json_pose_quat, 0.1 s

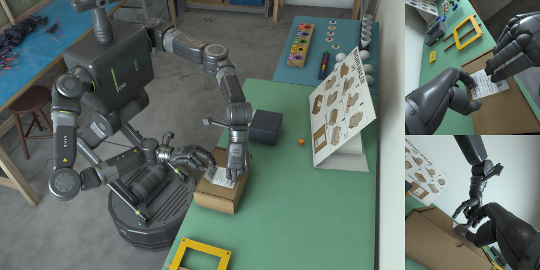R 522 -99 907, 80 17 -58, 54 22 81, 17, tips 14 30 124, 24 62 125, 6 62 125, -10 42 59, -22 41 53. L 596 -61 893, -10 20 -98, -42 88 22, 35, tips 15 -21 124, 24 -71 125, 7 -72 125, -10 -40 67, -22 -39 60. Base. Camera 1013 -688 1825, -46 54 -70, 81 58 -9
{"right": {"position": [0.522, -0.099, 0.907], "rotation": [0.308, 0.522, 0.719, 0.342], "gripper": 0.017, "thumb": [0.014, 0.030, 0.124], "index": [0.024, 0.062, 0.125], "middle": [0.006, 0.062, 0.125], "ring": [-0.010, 0.042, 0.059], "little": [-0.022, 0.041, 0.053]}, "left": {"position": [0.596, -0.061, 0.893], "rotation": [0.025, 0.221, -0.969, -0.107], "gripper": 0.035, "thumb": [0.015, -0.021, 0.124], "index": [0.024, -0.071, 0.125], "middle": [0.007, -0.072, 0.125], "ring": [-0.010, -0.040, 0.067], "little": [-0.022, -0.039, 0.060]}, "base": [0.000, 0.000, 0.000]}

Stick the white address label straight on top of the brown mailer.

{"right": {"position": [0.524, -0.098, 0.912], "gripper": 0.042, "thumb": [0.015, 0.013, 0.123], "index": [0.024, 0.071, 0.126], "middle": [0.006, 0.072, 0.126], "ring": [-0.010, 0.041, 0.063], "little": [-0.021, 0.040, 0.056]}, "left": {"position": [0.594, -0.060, 0.889], "rotation": [0.027, 0.221, -0.969, -0.111], "gripper": 0.040, "index": [0.024, -0.078, 0.126], "middle": [0.007, -0.074, 0.126], "ring": [-0.011, -0.040, 0.066], "little": [-0.021, -0.039, 0.059]}}
